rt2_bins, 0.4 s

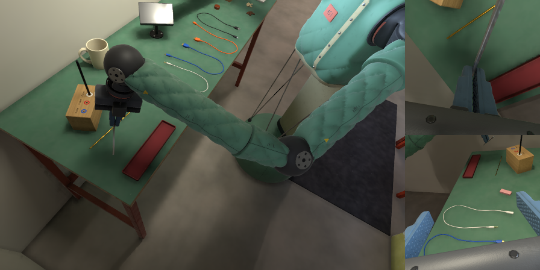R 679 -293 1098, 40 84 -37, 90 -43 3, 110. L 1012 188 956, 26 -2 -96, -96 8 -26, 4. Camera 966 617 1518, -28 -48 -83, -94 30 15

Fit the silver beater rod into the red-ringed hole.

0 128 128 128 128 128 128 0 125 124 152 78 126 160 255
